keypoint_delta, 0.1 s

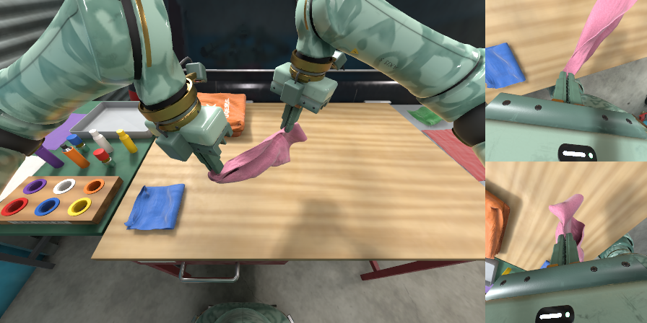R 109 238 325, -7 100 5, 72 9 -68, 3. L -53 236 196, 25 96 8, 88 -20 -43, 3. Base. Head 0 49. Camera 1250, 0 75 66, 100 0 0

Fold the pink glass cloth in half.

R499488489509501503500500507 L487490502509498499505499510 B500500500 E500499
